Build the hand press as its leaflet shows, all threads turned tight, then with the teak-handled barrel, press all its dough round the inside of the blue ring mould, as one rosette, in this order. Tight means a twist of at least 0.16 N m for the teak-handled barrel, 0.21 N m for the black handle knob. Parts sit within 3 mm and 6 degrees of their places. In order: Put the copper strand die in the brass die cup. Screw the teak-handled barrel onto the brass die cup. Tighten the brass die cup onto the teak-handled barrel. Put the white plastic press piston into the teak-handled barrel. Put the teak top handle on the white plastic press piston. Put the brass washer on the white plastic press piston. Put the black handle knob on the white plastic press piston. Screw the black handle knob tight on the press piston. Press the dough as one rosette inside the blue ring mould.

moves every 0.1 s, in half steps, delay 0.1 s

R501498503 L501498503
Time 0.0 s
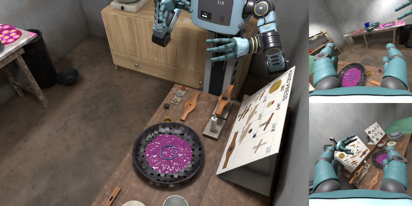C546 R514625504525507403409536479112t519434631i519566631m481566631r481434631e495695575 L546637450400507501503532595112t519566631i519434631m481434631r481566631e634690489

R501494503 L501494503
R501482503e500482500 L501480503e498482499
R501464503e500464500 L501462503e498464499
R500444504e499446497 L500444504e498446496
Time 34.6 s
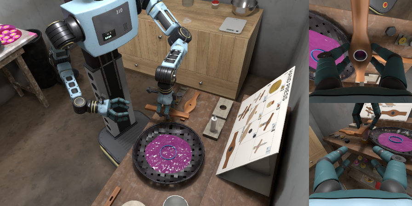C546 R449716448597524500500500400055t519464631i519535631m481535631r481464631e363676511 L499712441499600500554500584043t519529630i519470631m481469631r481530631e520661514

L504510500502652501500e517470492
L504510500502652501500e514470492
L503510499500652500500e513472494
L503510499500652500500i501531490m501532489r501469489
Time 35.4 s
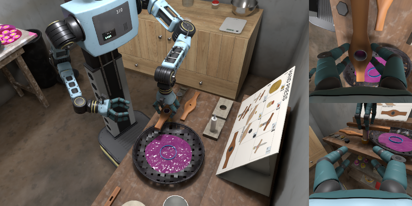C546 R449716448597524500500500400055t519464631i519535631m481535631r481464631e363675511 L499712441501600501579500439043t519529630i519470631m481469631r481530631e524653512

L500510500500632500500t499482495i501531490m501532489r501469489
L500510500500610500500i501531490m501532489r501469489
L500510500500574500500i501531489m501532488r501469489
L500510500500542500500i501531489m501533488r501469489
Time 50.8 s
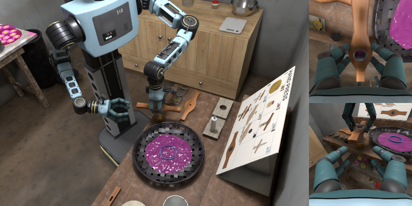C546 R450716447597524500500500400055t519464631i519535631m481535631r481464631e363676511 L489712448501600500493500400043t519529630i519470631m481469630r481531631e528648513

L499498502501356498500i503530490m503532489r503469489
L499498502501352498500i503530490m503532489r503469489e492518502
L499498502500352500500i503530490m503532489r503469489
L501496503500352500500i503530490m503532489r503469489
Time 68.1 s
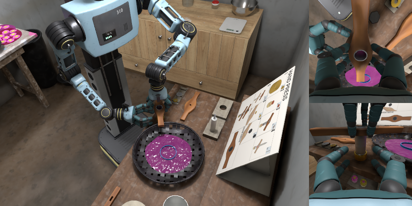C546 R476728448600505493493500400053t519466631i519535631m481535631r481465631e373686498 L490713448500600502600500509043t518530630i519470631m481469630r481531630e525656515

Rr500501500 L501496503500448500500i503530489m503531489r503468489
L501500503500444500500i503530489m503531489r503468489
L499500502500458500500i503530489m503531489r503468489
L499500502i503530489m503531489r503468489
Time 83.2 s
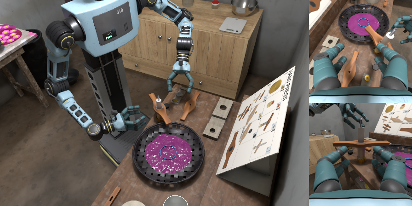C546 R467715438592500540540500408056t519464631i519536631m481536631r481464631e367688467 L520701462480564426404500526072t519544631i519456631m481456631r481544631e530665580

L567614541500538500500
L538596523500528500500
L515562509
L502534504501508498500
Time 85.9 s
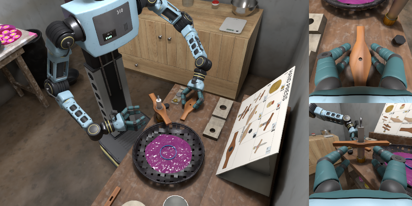C546 R467715438592500540540500408056t519464631i519536631m481536631r481464631e367688467 L529729465464564432412500547036t519527630i519475629m481466631r481534631e527672573

hold
Lt500505501m500504500
Lr500495500
Lm500505500
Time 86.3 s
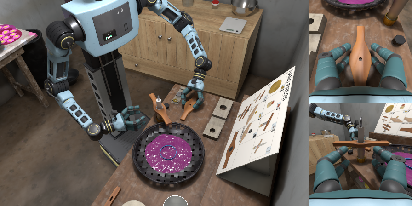C546 R467715438592500540540500408056t519464631i519536631m481536631r481464631e367688467 L529729465464564432412500547046t519531631i519470631m481466631r481535631e527672573

Lm500506499r500494499
L499488502
L497466501500498500500m500507499r500493499
L489436495500488500500m500507499
L474404489500476500500m500508499r500492499
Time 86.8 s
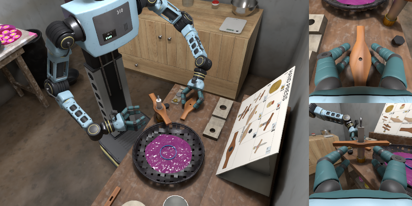C546 R467715438592500540540500408056t519464631i519536631m481536631r481464631e367688467 L529727465464564432411500546046t519531631i519469631m481466631r481534631e528670574

L453384481501462498500
L433372471500450500500m500509499r500491499
L417368463498440499500
L409368456497432501500m500510499r500490499
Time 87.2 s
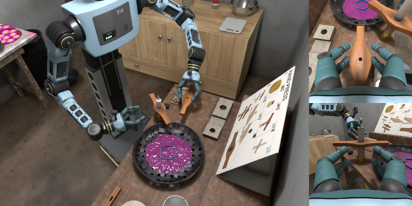C546 R467715438592500540540500408056t519464631i519536631m481536631r481464631e367688467 L522709462480566428404500527046t519531631i519469631m481466631r481534631e529667578

L406370450496426500500
L407372445496424500500r500489499
L402384442496428500500m500511498
L393404442496434500500
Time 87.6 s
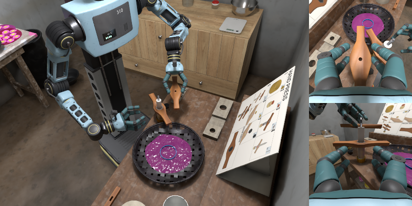C546 R467715438592500540540500408056t519464631i519536631m481536631r481464631e367688467 L507690454508566425400501490047t519531631i519469631m481466631r481534631e519681562

L397440449497446501500m500512498r500488498
L421488464497462501500m500512498
L451516480498476499500e457512455
L476520493m500513498r500487498
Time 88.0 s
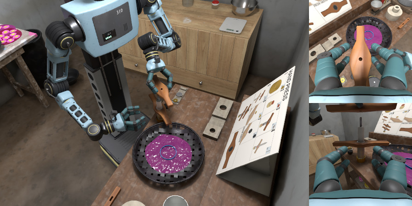C546 R467715437592500540540500408056t519464631i519536631m481536631r481464631e367688467 L493682446528565429407500463047t519532631i519469631m481466631r481534632e506687543

hold
Lr500486497
Lm500514497
Lr500485497
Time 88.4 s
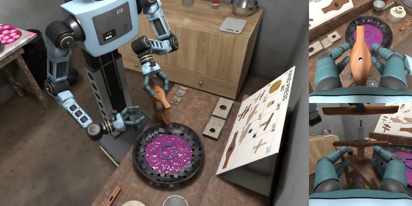C546 R467715438592500540540500408056t519464631i519536631m481536631r481464631e367688467 L491684446531564430409501459047t519531631i519469631m481466631r481533631e505687542

Lm500515497
Lr500485497
Lm500516497
Lr500484497
hold
Lm500517497
Lr500483496
L501502503501500503500
L502510501501500505500m500518496
L502516501501500505500r500482496
L499522502
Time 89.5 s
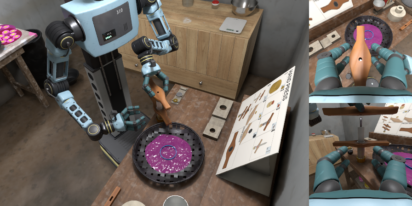C546 R467715438592500540540500408056t519464631i519536631m481536631r481464631e367688467 L491685445530565431409499460047t519531631i519469631m481466631r481533631e505687543

L499530502m500519496
L499540502r500481496
L499540502m500520496
L500528504
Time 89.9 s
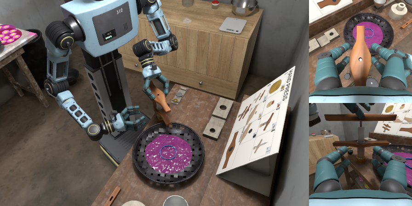C546 R467715438592500540540500408056t519464631i519536631m481536631r481464631e367688467 L491691445530566431409498460047t519531631i519469631m481467631r481533631e504688546

Lr500480496
Lm500521496
hold
L499500502
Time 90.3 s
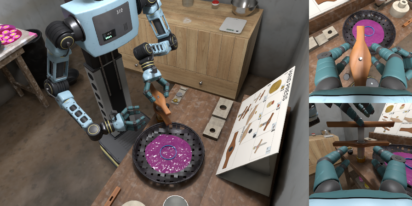C546 R467715438592500540540500408056t519464631i519536631m481536631r481464631e367688467 L491693445529566431409498460047t519531631i519469631m481467631r481533631e504688547

Lm500522495r500479495
Lt500509500i500491500m500512498r500488498
L499498502501502498500m500511498r500490498
Li500492500m500510498r500491498
L501498503500500500500m500508499r500492499
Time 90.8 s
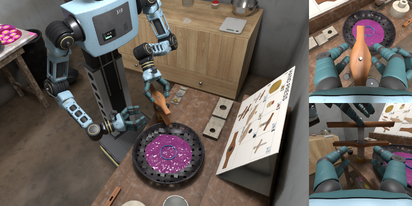C546 R467715438592500540540500408056t519464631i519536631m481536631r481464631e367688467 L491693445529566431408499460061t519539631i519462631m481466631r481534631e504688547

L501488503499498502500m500507499r500493499
L501468503m500506499r500494499e505496484
L499452502m500504499r500495499e507494474
L499442502m500503499r500497500
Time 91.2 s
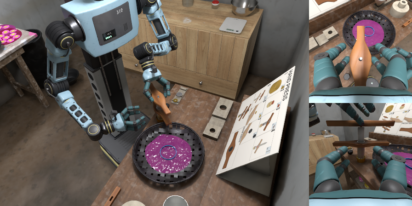C546 R467715438592500540540500408056t519464631i519536631m481536631r481464631e367688467 L492691445530566431409498459064t519540631i519460631m481466631r481534631e505688545

L499450502m500502499r500498500
L499466502m500501500r500499500
Lm500501500r500499500
Lm500499500r500501500
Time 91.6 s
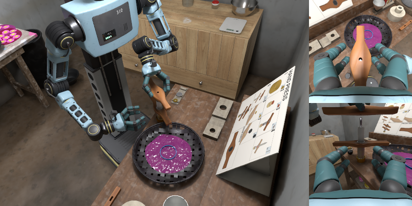C546 R467715437592500540540500408056t519464631i519536631m481536631r481464631e367688467 L491684445529566431409498459064t519540631i519460631m481465631r481535631e505687541

Lm500499500r500502500
Lm500498500r500502500
Lm500496500r500504500
Lm500495500r500504500
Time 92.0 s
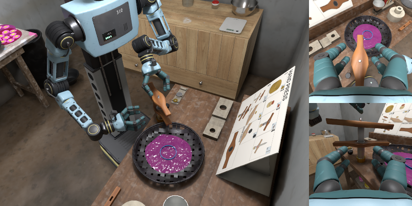C546 R467715438592500540540500408056t519464631i519536631m481536631r481464631e367688467 L491683445529566431409498459064t519540631i519460631m481464631r481537631e505687541

hold
Lr500502500
hold
L504498505500502500500t500494500i500506500m500506500r500494500
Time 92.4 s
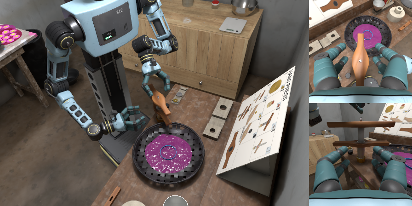C546 R467715438592500540540500408056t519464631i519536631m481536631r481464631e367688467 L491683445529566431409498459064t519540631i519460631m481460631r481540631e505687541

L527496514498506499500t500488500i500512500m500512500r500488500
L557496525498512499500t500488500i500512500m500512500r500488500
L593500543498518499500t500489500i500512500m500512500r500489500e566478587
L614508558498522496500t500497499i500506499m500506499r500494499e577464620
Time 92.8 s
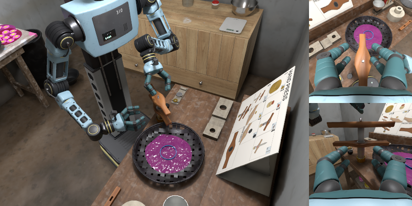C546 R467715437592500540540500408056t519464631i519536631m481536631r481464631e367688467 L496683447527566429407498463043t519529631i519470631m481470631r481530631e510686548

L599540577496516495500t500496500i500504500m500504500r500496500
L566576587495508497500t500497499i500504499m500504499r500496499
L529608595495498497500t500493499i500509498m500509498r500491498
L505626595495492497500t500499500i500502500m500502500r500498500
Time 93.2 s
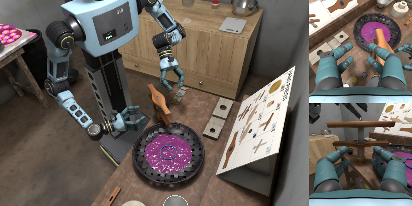C546 R467715438592500540540500408056t519464631i519536631m481536631r481464631e367688467 L512693460522563426405499470029t519523630i519477630m481477630r481523630e516681572

L492634594495490497500t500496499i500507499m500506499r500493499e454472625
L487632590495488497500t500503501i500496501m500496501r500504501e450472605
L487614579497490498500
L488590563t500503501i500495501m500496501
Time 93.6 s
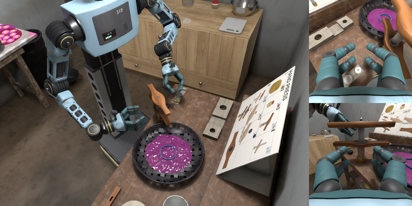C546 R467715438592500540540500408056t519464631i519536631m481536631r481464631e367688467 L511711472527561426406499465026t519522630i519480630m481479630r481521630e509677590

L491556541498496499500m500498501
L494530522
hold
hold
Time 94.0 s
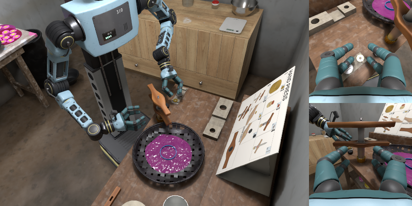C546 R467715438592500540540500408056t519464631i519536631m481536631r481464631e367688467 L510720479529560426407499463032t519524631i519476631m481476631r481524631e505675595

hold
hold
hold
L503516495
L506534487501500498500
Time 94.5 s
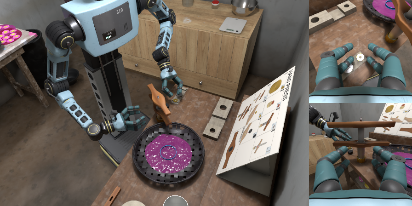C546 R467715438592500540540500408056t519464631i519536631m481536631r481464631e367688467 L510721479529560426407499463032t519524631i519476631m481476631r481524631e505676594

L506544483
L506544483
L505530489
L501516494
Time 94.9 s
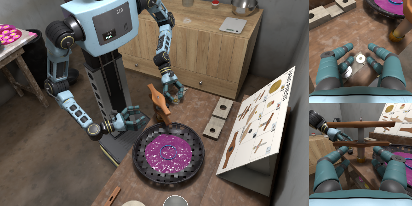C546 R467715438592500540540500408056t519464631i519536631m481536631r481464631e367688467 L511728476530560426407500463032t519524631i519476631m481476631r481524631e502679591

hold
hold
hold
Lt500495500i500504500m500505500r500496500
hold
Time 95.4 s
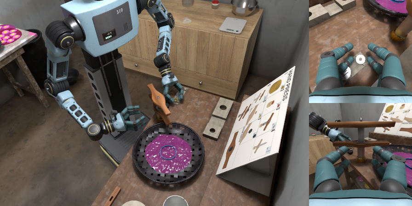C546 R467715438592500540540500408056t519464631i519536631m481536631r481464631e367688467 L511729476530560426407500463030t519523631i519477631m481476631r481524631e502679591

Lt500495500i500504500m500501500r500496500
Lt500497500i500504500r500496500
Lm500505499r500498500
Lt500496498i500506498m500510497r500494498
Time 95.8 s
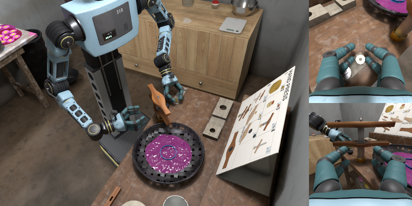C546 R467715438592500540540500408056t519464631i519536631m481536631r481464631e367688467 L512729476530560426407500463020t519518631i519481631m481477631r481519631e502679591

Li500506498r500494498
Lm500510497
Lt500499500i500502499
hold
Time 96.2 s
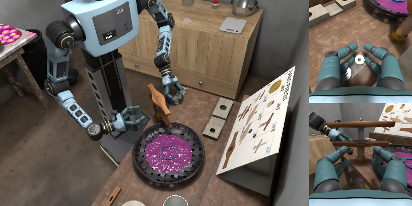C546 R467715438592500540540500408056t519464631i519536631m481536631r481464631e367688467 L512729476530560426407501463012t519515629i519487629m481478631r481517630e502679591

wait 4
L498474496
L498446487502502501500e528494489
L501410468502504501500t500498500i500502500m500510498r500495499e546496474
L502386450503508502500m500508498e557500453
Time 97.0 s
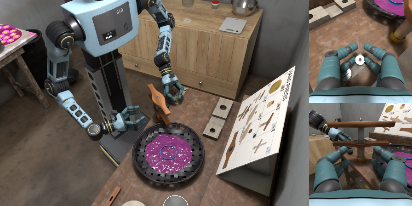C546 R467715438592500540540500408056t519464631i519536631m481536631r481464631e367688467 L512724474529561426407500463012t519514630i519487629m481482630r481517630e506679589

L504368437503510502500e557506434
L502360431503512502500t500504501i500495502m500497501r500503501e556508417
L502356431503512502500m500495502e553508401
L496358430503514502500t500504501i500495502r500504502
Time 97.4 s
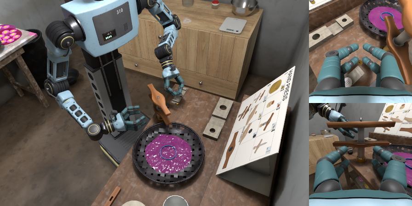C546 R467715438592500540540500408056t519464631i519536631m481536631r481464631e367688467 L513704464525562426405500468012t519515630i519486629m481486629r481514630e514680577

L471374428502512501500r500502501
L438398429500512500500
L402436433496508500500e476526382
L384472441492506498500
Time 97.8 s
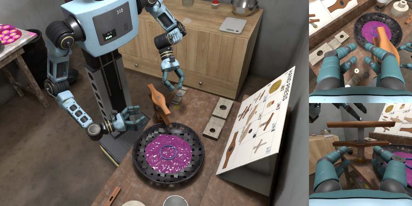C546 R467715438592500540540500408056t519464631i519536631m481536631r481464631e367688467 L507685453520564425404500474018t519517631i519483631m481483631r481517631e516683558

L399506455492504498500
L429526471
L460526485
hold
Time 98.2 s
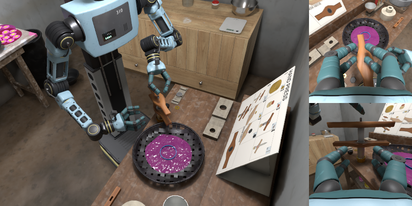C546 R467715438592500540540500408056t519464631i519536631m481536631r481464631e367688467 L492685446520561423403500475018t519517631i519483631m481483631r481517631e509687550

hold
hold
hold
hold
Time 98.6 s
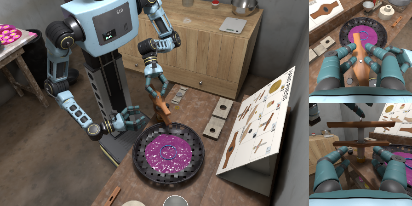C546 R467715438592500540540500408056t519464631i519536631m481536631r481464631e367688467 L491687445519561423403500476018t519517631i519483631m481483631r481517631e509687550

hold
Lt500503501i500497501m500497501r500503501
Lt500514504i500486504m500486504r500514504
Lt500528504i500471504m500471504r500529504
Lt500538501i500462502m500462502r500538502
Lt500533497i500468498m500468498r500532498
Lt500521496i500478496m500478496r500522496
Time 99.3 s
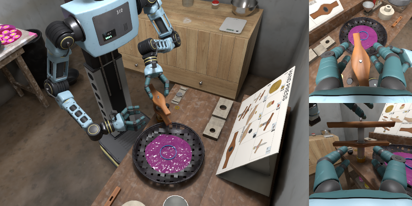C546 R467715438592500540540500408056t519464631i519536631m481536631r481464631e367688467 L491687445519561423403500476081t519550635i519453636m481453636r481547636e509687550

Lt500511497i500485496m500485496r500514496
hold
hold
L520488494506520501500t500488500i500511499m500511499r500490499
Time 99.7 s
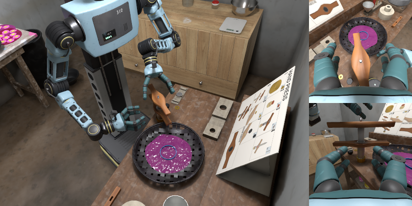C546 R467715438592500540540500408056t519464631i519536631m481536631r481464631e367688467 L491687445519561423403500476112t519566631i519435632m481435631r481564632e509687550

L544476489513540501500t500488500i500511500m500511500
L570474496523568500500t500489500i500511500m500511500r500489500
L586478508529588499500t500490499i500510499m500510499r500489499
L585490526533602496500t500489498i500510500m500511500r500489499
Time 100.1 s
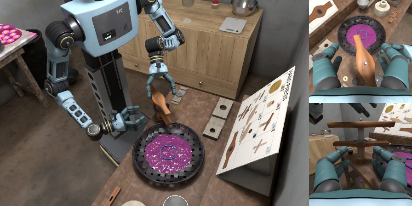C546 R467715437592500540540500408056t519464631i519536631m481536631r481464631e367688467 L499685444497569428400502505088t519552631i519447632m481447632r481552631e521679550

L575502539532608494500t500489493i500511496m500511496r500489494
L557516544530610490500t500485485i500512488m500512488r500487487
L545530546528612484500t500485483i500515484m500515483r500483483
L532542543527614479500t500488486i500514484m500514484r500486485
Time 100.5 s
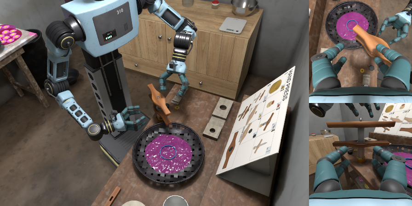C546 R467715438592500540540500408056t519464631i519536631m481536631r481464631e367688467 L508687449469580449416501554060t519536621i519460625m481460625r481539624e532668548

L523552540525614475500t500492492i500511488m500511488r500490489
L517556534519612469500t500497497i500508492m500508492r500497495
L512562531514612466500t500498498i500503497m500503497r500498497
L508566529509612463500i500502498m500502498r500498498
